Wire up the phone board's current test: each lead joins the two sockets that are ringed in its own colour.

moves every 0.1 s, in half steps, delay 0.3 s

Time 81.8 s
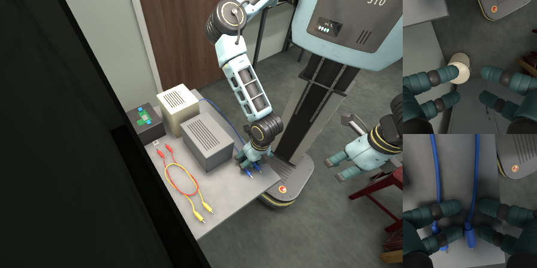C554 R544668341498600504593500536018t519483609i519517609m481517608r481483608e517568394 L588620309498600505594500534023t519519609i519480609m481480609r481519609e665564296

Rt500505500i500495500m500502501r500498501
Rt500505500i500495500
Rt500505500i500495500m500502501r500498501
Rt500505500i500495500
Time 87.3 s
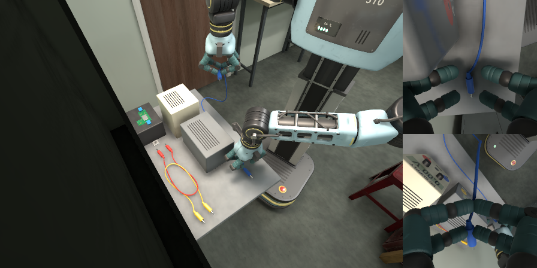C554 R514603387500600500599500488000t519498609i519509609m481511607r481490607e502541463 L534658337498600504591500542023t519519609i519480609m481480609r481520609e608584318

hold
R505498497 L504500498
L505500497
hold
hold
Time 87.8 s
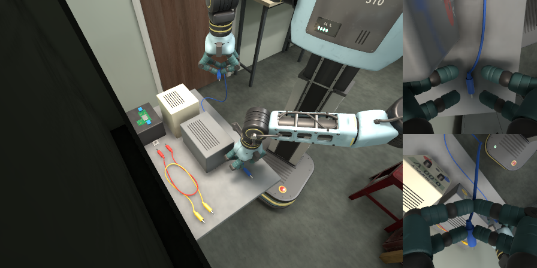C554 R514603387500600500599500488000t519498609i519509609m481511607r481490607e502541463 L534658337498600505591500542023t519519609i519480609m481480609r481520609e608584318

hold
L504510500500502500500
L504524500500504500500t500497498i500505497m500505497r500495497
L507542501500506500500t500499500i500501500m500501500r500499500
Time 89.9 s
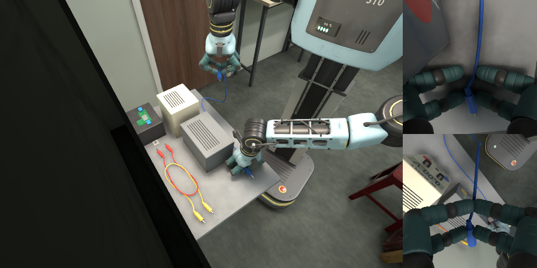C554 R514603387500600500599500488000t519498609i519510609m481511607r481490607e502541462 L535669337498600504592500538013t519514609i519485609m481486608r481514608e607588321

Lt500495500i500505500
Lt500495500i500505500
Lt500495500i500505500r500502502
Lt500499499i500501499r500501501
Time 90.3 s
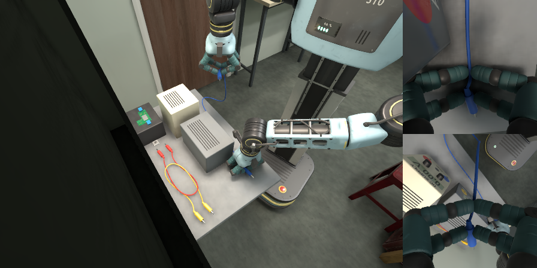C554 R514603387500600500599500488000t519499609i519510609m481511607r481490607e502541462 L535669337498600504592500538000t519508609i519491609m481487607r481512607e607588321

Lt500493494i500511492m500510495r500491495
Lt500488488i500519482m500518486r500482486
Lt500484484i500523474m500522479r500478479
Li500521476
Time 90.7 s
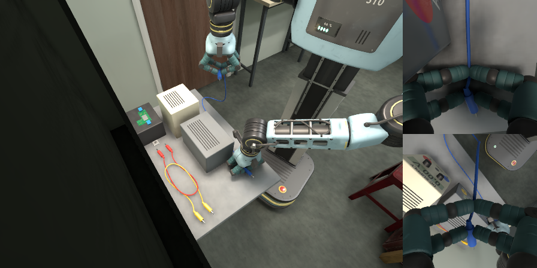C554 R514603387500600500599500488000t519499609i519510609m481511607r481490607e502541462 L534669337497600505592501538000t519506610i519492610m481486608r481513607e607588321

Lm500520481r500480481
Lt500486486i500520477m500520482r500481482
hold
hold
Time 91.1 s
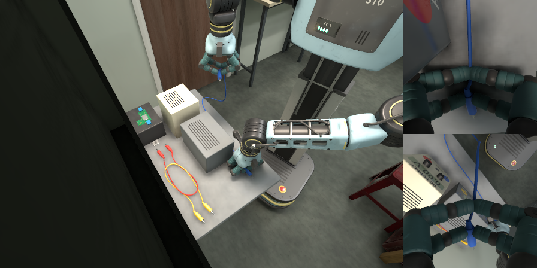C554 R514603387500600500599500488000t519499609i519510609m481511607r481490607e502541462 L535669337498600505592500538000t519504607i519495608m481489606r481509605e607588321

hold
Lt500486488i500508502m500520486r500481486
Li500511490
hold
Li500512489r500481484
Li500512490
hold
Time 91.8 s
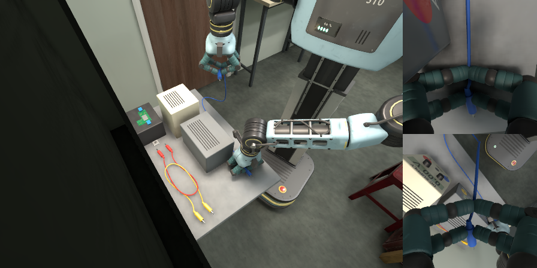C554 R514603387500600500599500488000t519499609i519510609m481511607r481490607e502541462 L535669337498600504592501538000t519503608i519493609m481489607r481509607e607588321

Li500512491
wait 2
L504494500
L508480502
L530456513
L554430528
L575408535500502500500
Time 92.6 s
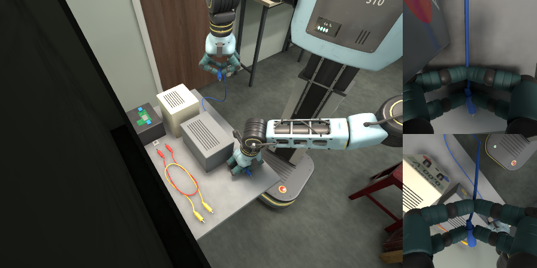C554 R514603387500600500599500488000t519499609i519510609m481511607r481490607e502541462 L535668337498600504592500538000t519502607i519492608m481489608r481509607e607588321

L585398536500506500500
L600406535499516498500e561456440
L615422533499526498500e567458444
L633446533496538497500
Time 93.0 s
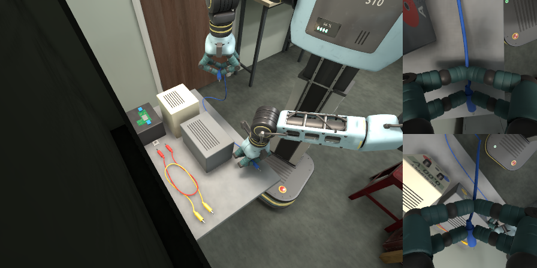C554 R514603387500600500599500488000t519499609i519510609m481511607r481490607e502541462 L542658340497600505593501538000t519502607i519492608m481489609r481509608e612585314

L643464534496544497500
L649474533495548496500
L650476531495552496500
L644470518495558496500
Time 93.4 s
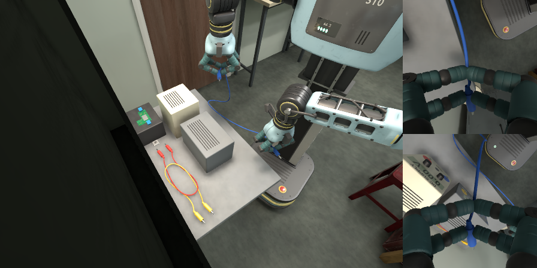C554 R514603387500600500599500488000t519499609i519510609m481511607r481490607e502541462 L559647346497600503597502525000t519502607i519492608m481489609r481509608e623579305

L631464507496562497500
L594470502496548497500
hold
hold
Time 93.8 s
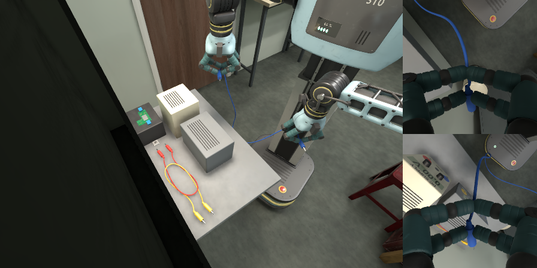C554 R514603387500600500599500488000t519499609i519510609m481511607r481490607e502541462 L581643350499600501600501497000t519502607i519492608m481489609r481509608e636576299

hold
hold
hold
hold
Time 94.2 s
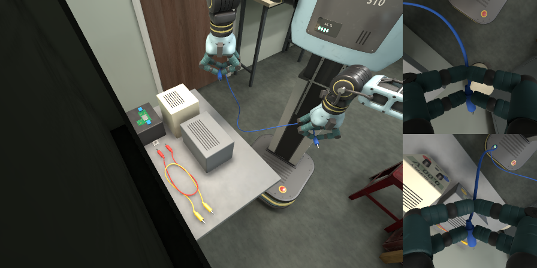C554 R514603387500600500599500488000t519499609i519510609m481511607r481490607e502541462 L590640350499600500598501480000t519502607i519492608m481489609r481509608e644573297

hold
hold
hold
B502496495
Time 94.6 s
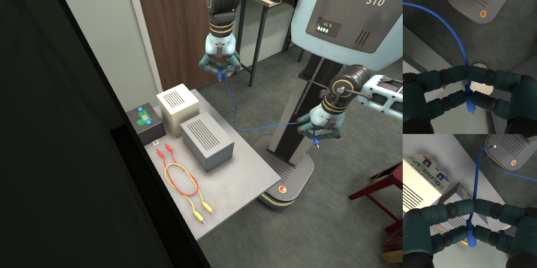C554 R514603387500600500599500488000t519499609i519510609m481511607r481490607e502541462 L590640350500600500598500480000t519502607i519492608m481489609r481509608e644573297

B505485485
B509472471
B512459459
B515449449
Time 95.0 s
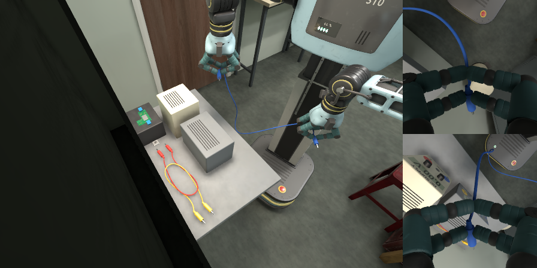C554 R514603388499600500599501487000t519499609i519510609m481511607r481490607e501541463 L589640350500600500598500479000t519502607i519492608m481489609r481509608e643573297

B517443443
B517441440
B516443442
B514448447
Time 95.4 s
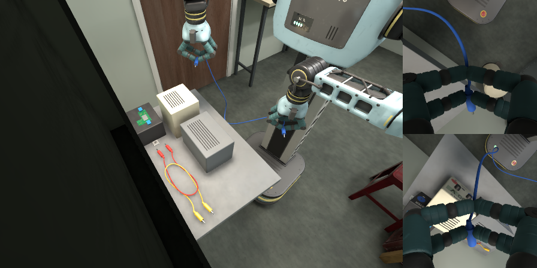C554 R494603410500600500597500475000t519499609i519510609m481511607r481490607e493541483 L564640363500600500594500467000t519502607i519492608m481489609r481509608e615573302

B512457456
B510469467
B506482481
hold
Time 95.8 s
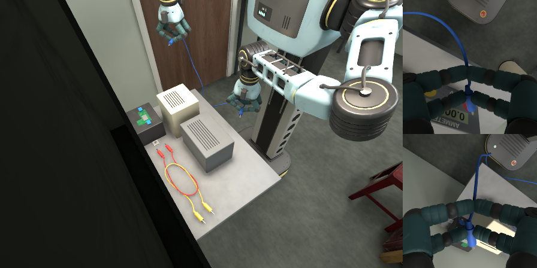C554 R473603442500600500591500459000t519499609i519510609m481511607r481490607e484541514 L535640384500600500588500452000t519502607i519492608m481489609r481509608e575573316

hold
hold
hold
L497500506500502500500
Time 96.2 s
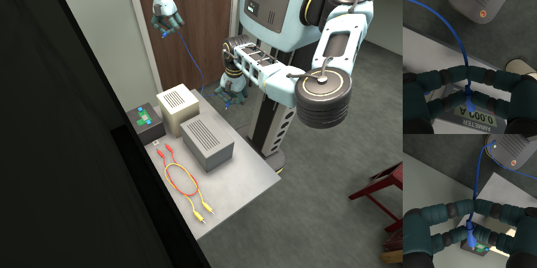C554 R468603452500600500589500455000t519499609i519510609m481511607r481490607e482541527 L527640391500600500586500448000t519502607i519492608m481489609r481509608e561573323

L497500504
hold
hold
hold
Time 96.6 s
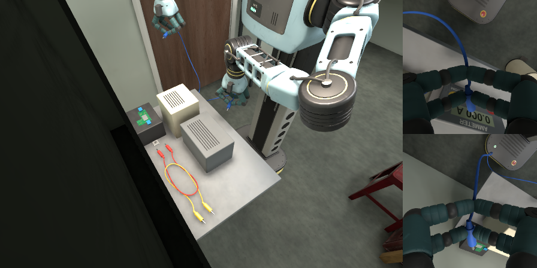C554 R469603451500600500589500455000t519499609i519510609m481511607r481490607e482541526 L528640391500600500585500448000t519502607i519492608m481489609r481509608e561573323

hold
hold
hold
hold
